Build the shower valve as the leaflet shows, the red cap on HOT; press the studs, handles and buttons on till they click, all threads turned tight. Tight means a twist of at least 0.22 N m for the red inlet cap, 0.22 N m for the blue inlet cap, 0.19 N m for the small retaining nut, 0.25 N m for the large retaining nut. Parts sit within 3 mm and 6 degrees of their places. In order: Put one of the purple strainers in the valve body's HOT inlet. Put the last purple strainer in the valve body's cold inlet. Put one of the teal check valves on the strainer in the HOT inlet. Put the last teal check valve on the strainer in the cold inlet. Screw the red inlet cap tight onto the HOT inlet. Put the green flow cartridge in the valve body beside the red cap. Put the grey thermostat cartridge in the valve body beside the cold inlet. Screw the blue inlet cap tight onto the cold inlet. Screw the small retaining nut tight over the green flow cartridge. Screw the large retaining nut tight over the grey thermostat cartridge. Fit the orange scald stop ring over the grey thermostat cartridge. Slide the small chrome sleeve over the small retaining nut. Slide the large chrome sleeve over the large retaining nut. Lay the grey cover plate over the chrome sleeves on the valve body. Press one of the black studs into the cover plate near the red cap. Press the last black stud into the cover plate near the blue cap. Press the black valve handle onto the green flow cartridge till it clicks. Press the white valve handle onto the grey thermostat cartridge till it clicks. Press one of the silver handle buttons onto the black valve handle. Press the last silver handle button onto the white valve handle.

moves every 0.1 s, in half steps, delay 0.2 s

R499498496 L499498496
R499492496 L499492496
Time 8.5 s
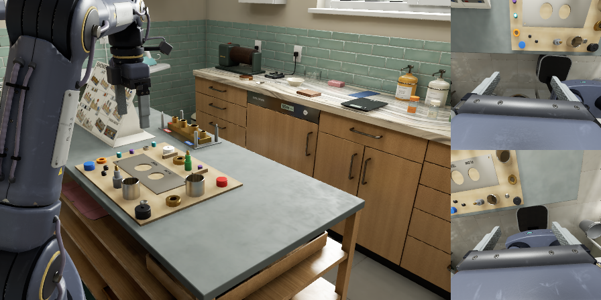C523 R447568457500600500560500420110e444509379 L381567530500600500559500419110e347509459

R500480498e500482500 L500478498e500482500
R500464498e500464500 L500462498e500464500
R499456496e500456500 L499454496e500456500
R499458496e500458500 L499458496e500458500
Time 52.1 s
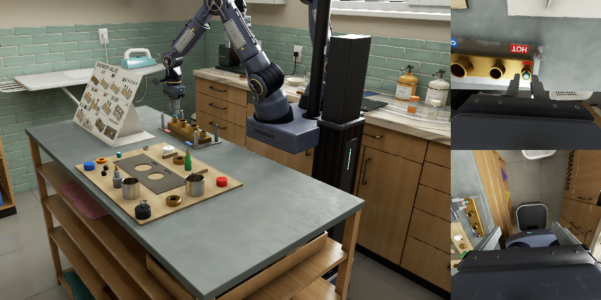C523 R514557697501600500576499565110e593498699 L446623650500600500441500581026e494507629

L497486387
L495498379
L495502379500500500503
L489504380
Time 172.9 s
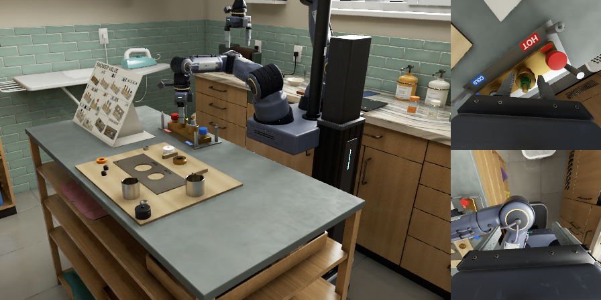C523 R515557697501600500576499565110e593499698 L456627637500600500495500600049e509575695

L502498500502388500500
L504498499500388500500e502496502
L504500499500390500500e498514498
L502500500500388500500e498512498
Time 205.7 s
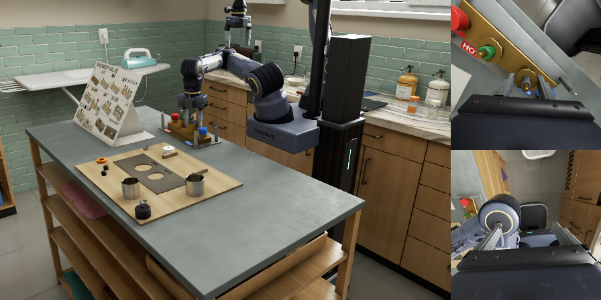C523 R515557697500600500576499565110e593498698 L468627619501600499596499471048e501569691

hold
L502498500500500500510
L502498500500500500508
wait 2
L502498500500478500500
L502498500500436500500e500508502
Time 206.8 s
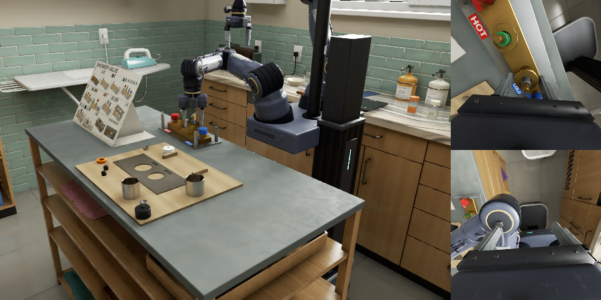C523 R514557697500600500576499565110e593498698 L468627620501600500598499521056e501570691

L502498500500396500500e495514497
L502500500500398500500e498512498
L502500500500396500500e498512498
L502498500500398502500e502488500
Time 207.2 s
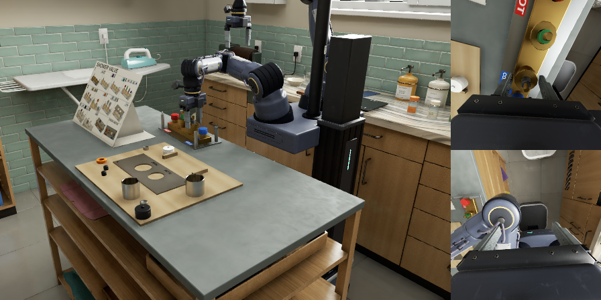C523 R514557697500600500576499565110e593498698 L468627620501600500556500583056e500573691

L502498500500400502500
L502498500502400500500
L502498500502396500500e498506500
L502498500500400500500
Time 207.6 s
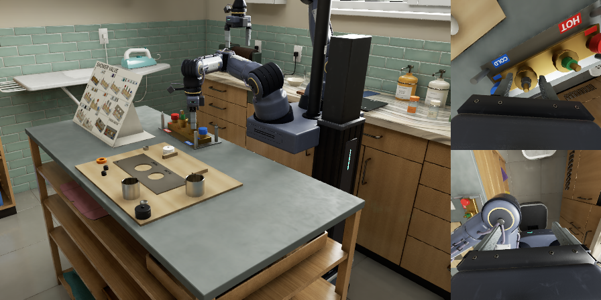C523 R515557697500600500576499565110e593498698 L469627620500600500483500599056e500572691

L502500500500400500500e500514500
L502498500500398500500e498520498
L502498498500398500500e500502500
L502498500500400500500e504474499
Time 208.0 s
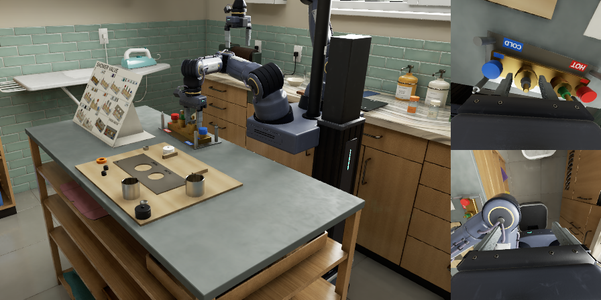C523 R515557697501600500576499565110e593499698 L468627620500600500419500559056e500574691

L504500499502400500500
L502498500500400500500e500502498
L502498498500396500500e501518504
L502498500500396500500e500520502
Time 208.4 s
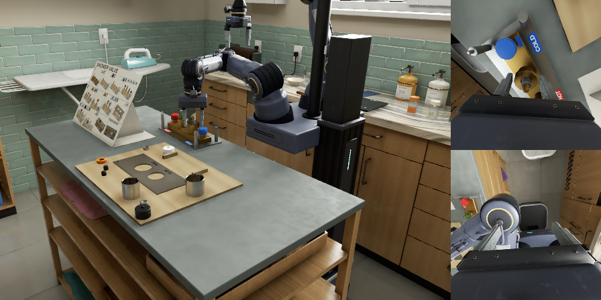C523 R515557697500600500576499565110e593498698 L469627619500600501401500487056e500572690

L502500500500400500500
L502500500500398500500e503510504
L502498500500400500500e504482501
L502498498500396500500
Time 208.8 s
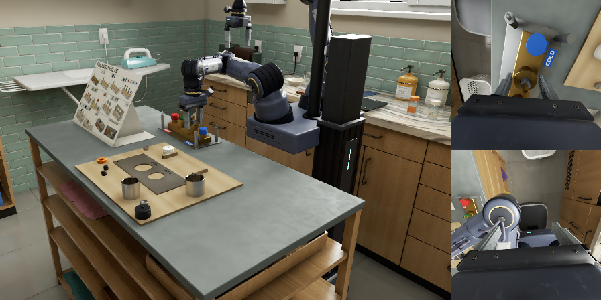C523 R514557697501600500576499565110e593499698 L468627619500600500437500422056e500575691

L502498500500422500500
L502498500500462500500
hold
hold
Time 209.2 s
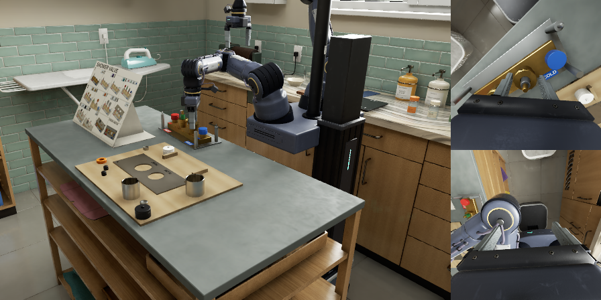C523 R514557697500600500576499565110e593498698 L468627619500600500496500400056e500572691

L502498500500500502481
hold
hold
hold
hold
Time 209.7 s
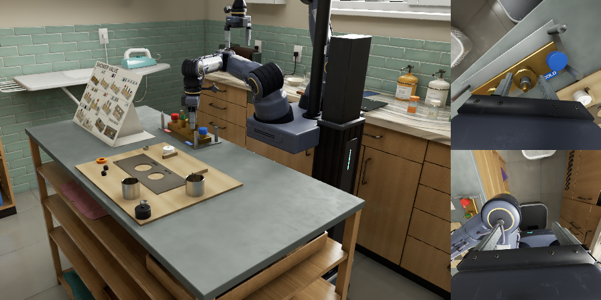C523 R514557697500600500576499565110e593498698 L468627620499600500498500400056e500572691

hold
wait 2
L504500497498544500500e502500500
L504500497498590500500e502496500
L504500497498608500500
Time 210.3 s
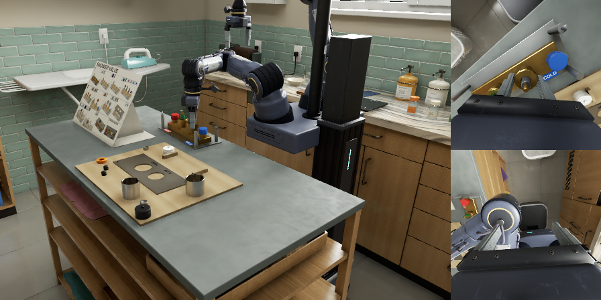C523 R515557697500600500576499565110e593498698 L468627620499600500497500400048e500572691

L504500497498608500500e505496503
L502500498498610500500e503510504
L501500496498610502500e500508502
L501500496498610502500e500504500
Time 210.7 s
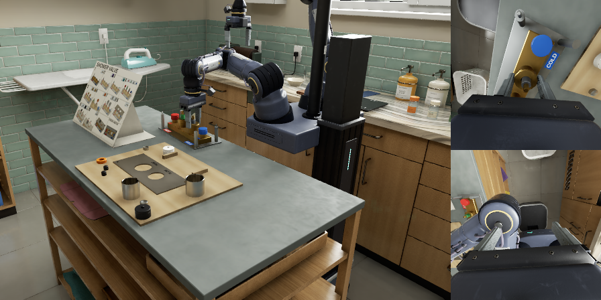C523 R515557697500600500576499565110e593498699 L468627620500600501432500426048e500570691

L501500496498608502500e503506504
L501500496498610502500e502502502
L501500496498610502500e502500502
L501500496498608502500e500506498
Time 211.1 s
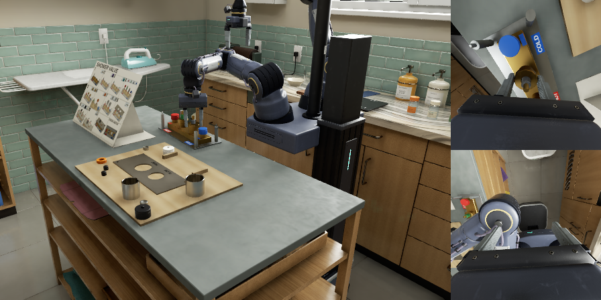C523 R515557697500600500576499565110e593498698 L469627620501600501400501497048e500571690

L501500496501608504500e500504502
L501500496501608504500
L499500496500608502500e500502502
L499500496500610502500e498508500
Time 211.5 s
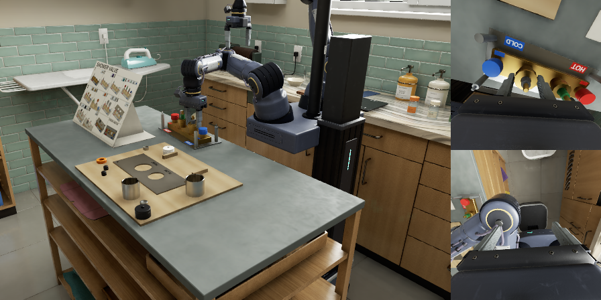C523 R515557697500600500576499565110e593498698 L469627620501600501429500571048e500571690

L500498498500608502500e500498498
L500500498500608502500e500504500
L500500498500610502500e500504500
L500500498500610502500e502494502
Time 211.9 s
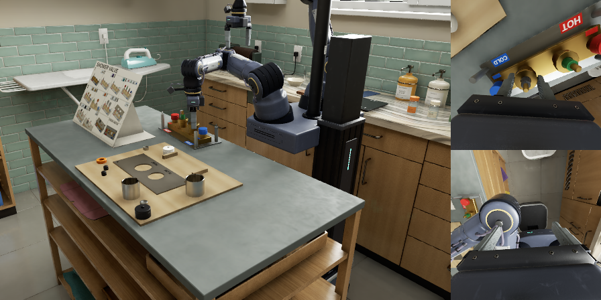C523 R515557697500600500576500565110e593498698 L469627620501600500501500600048e500570691

L500500498500610500500e500502500
L500500498500608500500e500502500
L502498498500608500500e500496498
L502498498500608500500e500504500
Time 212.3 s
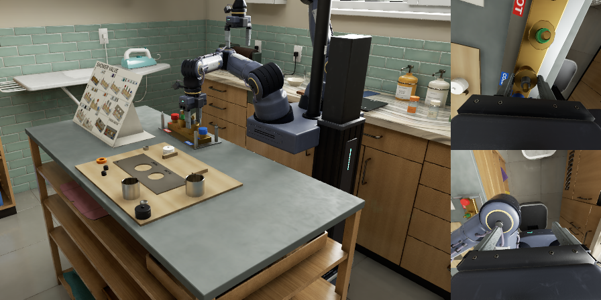C523 R515557697500600500576499565110e593498698 L469627620501600500574500567048e500570691

L502498498500602500500e500508502
L502498498500562500500
L502498498500522500500
hold
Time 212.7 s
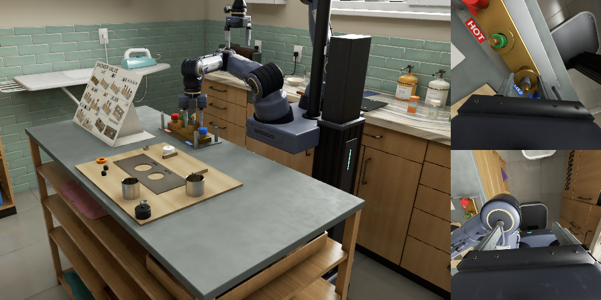C523 R514557697501600500576499565110e593498698 L469627620501600499600499495048e501571691

hold
L502498498500500500510
L502498498500500500507
hold
hold
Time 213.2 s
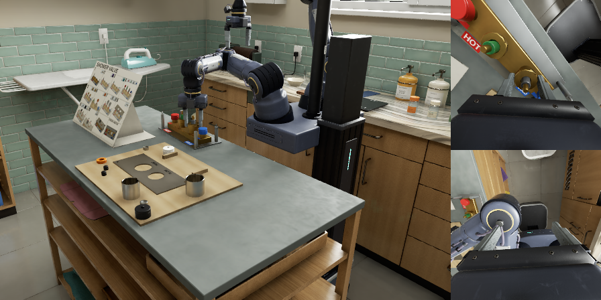C523 R515557697500600500576499565110e593498698 L468627620501600499599499485048e501571691

L502498500500492500500
L502498502500456500500e500506498
L502500502500418500500e500512500
L502500500500400500500e498516500
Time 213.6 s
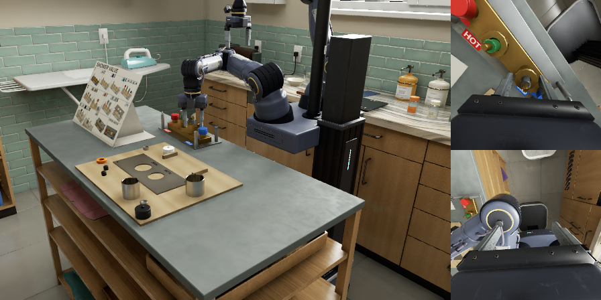C523 R514557697500600500576499565110e593498698 L468627619501600499600499491055e500571691

L502498500500396500500e495514497
L502498500500394500500e498514500
L502498500500396500500e498516500
L502498500500396502500
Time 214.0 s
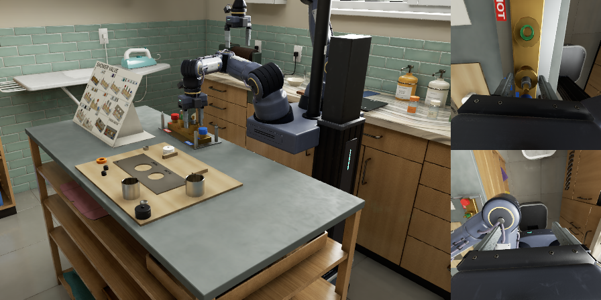C523 R514557697500600500576499565110e593498698 L468627619501600500579499561055e500573691

L502498500500396502500e504482501
L502500500502398500500
L502500500502398500500
L502498500500396500500e500512500
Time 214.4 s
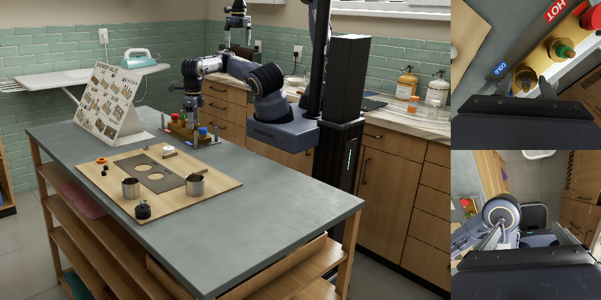C523 R514557697500600500576499565110e593498698 L468627620500600500514500599055e500574691

L502498500500396500500
L502500500500398500500e497512496
L502498498500396500500e498518500
L502498498500398500500e500492498
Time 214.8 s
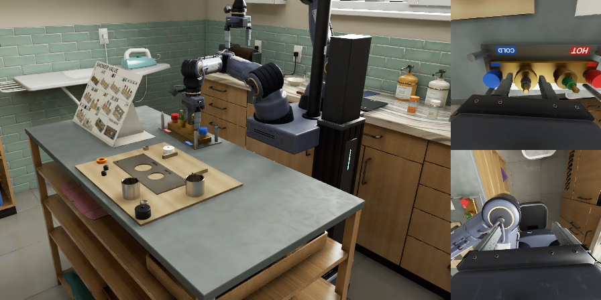C523 R514557697501600500576499565110e593499698 L468627620500600500440500580055e500574691

L502498500502396500500
L504498501502396500500
L504498499500396500500e502506502
L502498500500398500500
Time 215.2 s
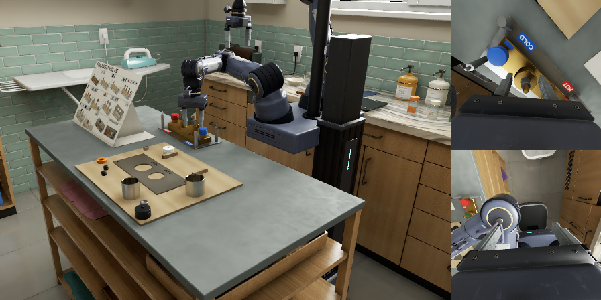C523 R515557697500600500576499565110e593498698 L468627619500600501401500515055e500573690

L502500500500396500500e500516500
L502500500500396500500
L502498498500396500500e500514502
L502498500500396500500e504486501
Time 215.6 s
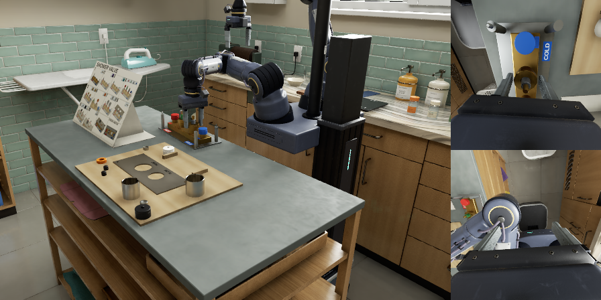C523 R514557697500600500576499565110e593498698 L468628619500600500419500442055e500574691

L502498500500398500500
L502498500500398500500
L502500500500406500500e500512500
L502498500500438500500
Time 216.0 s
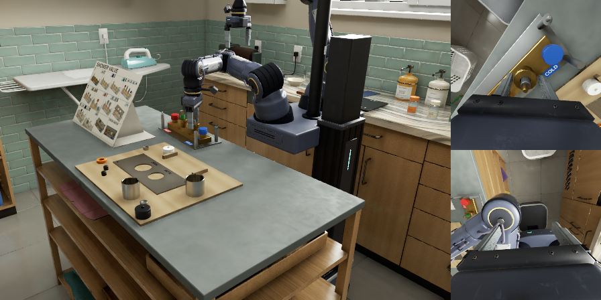C523 R515557697501600500576499565110e593499698 L468627619500600500474500403055e500573691

hold
hold
L502498500500500500481
hold
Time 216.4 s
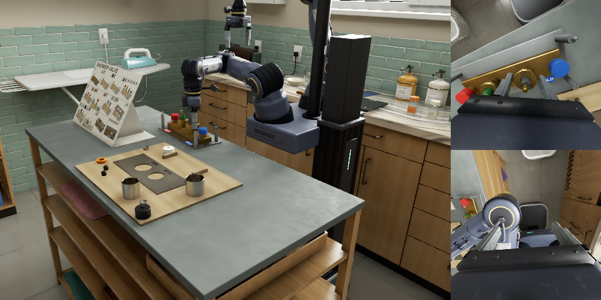C523 R514557697500600500576499565110e593498698 L468627619500600500520500402055e500574691

hold
hold
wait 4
L502500498498544502500e504496501
L502500498498586502500e504492501
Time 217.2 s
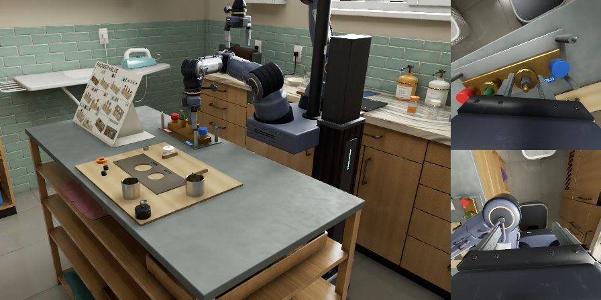C523 R514557697500600500576499565110e593498698 L468627620500600500520500402048e500574691

L502500498500602500500e500490500
L504500497500606500500
L502500498498606500500e502488498
L502500498498606500500e502490498
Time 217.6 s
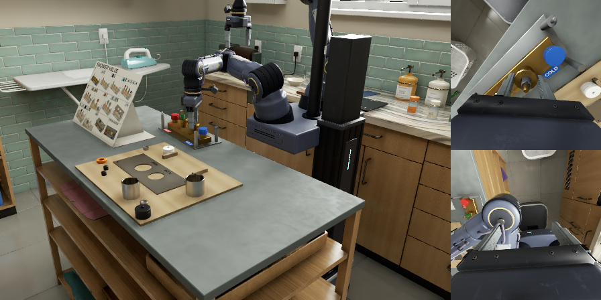C523 R515557697500600500576500565110e593498698 L468627620500600500471500404048e500572691

L502500498498606500500e500506498
L501500496498604502500e500506500
L501500496500604502500e498500500
L501500496498606502500e500506500
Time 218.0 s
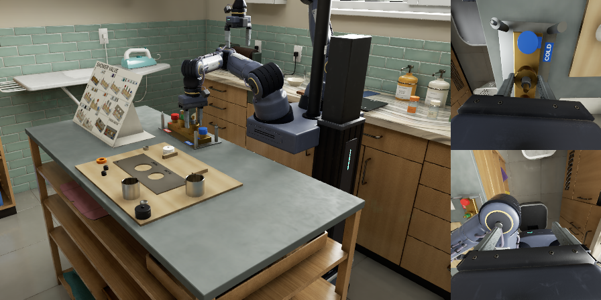C523 R515557697500600500576499565110e593498698 L468627620500600500412500453048e501570691

L501500496498606502500e500508500
L501500496498606502500e502496500
L501500496500604502500e498506500
L501500496500602502500e498510500
